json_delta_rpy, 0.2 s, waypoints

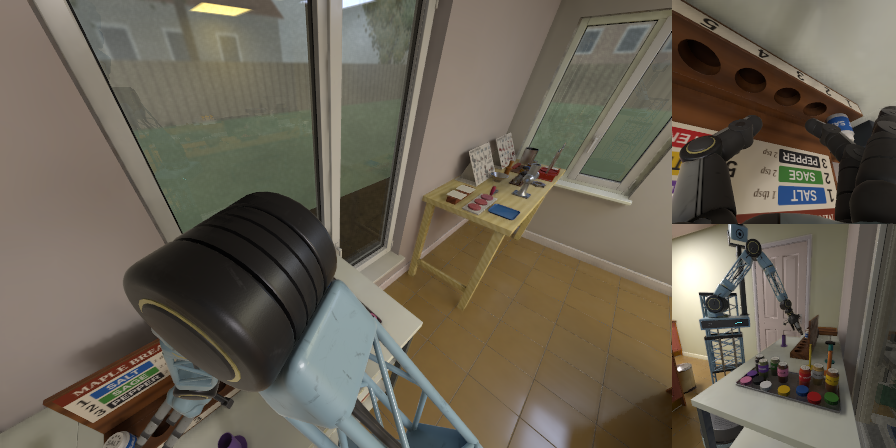R 206 672 147, 7 48 -87, -98 19 2, 59, tips 0 -42 175, 30 122 159, 0 40 178, -30 124 158. Base. Camera 26 219 929, 81 14 -57, 17 -99 0

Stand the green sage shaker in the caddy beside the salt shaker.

{"arm": {"position": {"x": 40.0, "y": -37.6, "z": -0.4}, "rotation": {"roll": -1.7, "pitch": 0.7, "yaw": -0.5}, "thumb": {"thumb_x": 0.0, "thumb_y": -0.3, "thumb_z": 0.0}, "index": {"index_x": 0.0, "index_y": 3.0, "index_z": -3.0}, "middle": {"middle_x": 0.0, "middle_y": -0.2, "middle_z": 0.0}, "ring": {"ring_x": 0.0, "ring_y": 1.0, "ring_z": -1.0}}, "base": {"forward": 0.3, "left": 0.0, "turn_left": 0.0}}
